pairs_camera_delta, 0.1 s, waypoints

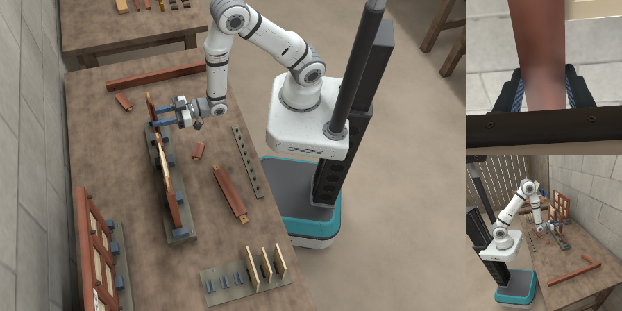R -273 -130 1422, -96 23 -14, 27 79 -54, 44. Base. Camera 1334, 0 -57 -82

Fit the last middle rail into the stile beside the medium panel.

position x=+1 y=+5 z=+2 grip=-9 | base forward=+0 left=+0 turn_left=+0.0
